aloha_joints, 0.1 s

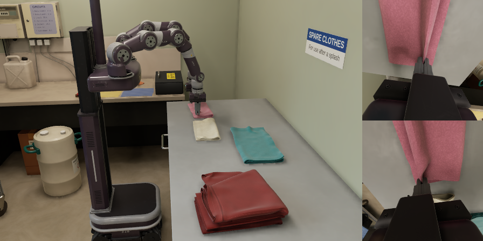R joints -25 71 7 78 -1 25 -64, 477 0 834, 0 -1 -100, 100 -1 0, 3. L joints 4 63 17 83 1 18 -95, 477 216 833, -1 -1 -100, -100 1 1, 5. Torso joints 814. Base. Camera 224 -1796 1534, 8 92 -38, 100 -9 -2
[0.067, 1.092, 0.294, 1.450, 0.021, 0.313, -1.663, 0.05, -0.429, 1.231, 0.124, 1.356, -0.011, 0.434, -1.118, 0.03, 0.814, 0.000, 0.000, 0.000]

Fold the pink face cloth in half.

[0.063, 1.091, 0.294, 1.452, -0.004, 0.313, -1.635, 0.04, -0.428, 1.232, 0.123, 1.355, -0.010, 0.438, -1.120, 0.02, 0.814, 0.000, 0.000, 0.000]
